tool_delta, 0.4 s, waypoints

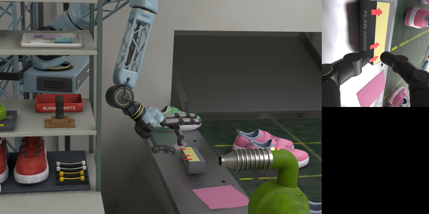R 81 708 1826, 73 67 15, 66 -74 13, 16, tips 0 -21 175, 30 124 157, 0 18 178, -30 124 158. Base. Camera 802, 1 30 96, 100 -4 0

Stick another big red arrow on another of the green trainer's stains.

R501493513495500501501t500500499i500501499m500500500r500501499 B500500500
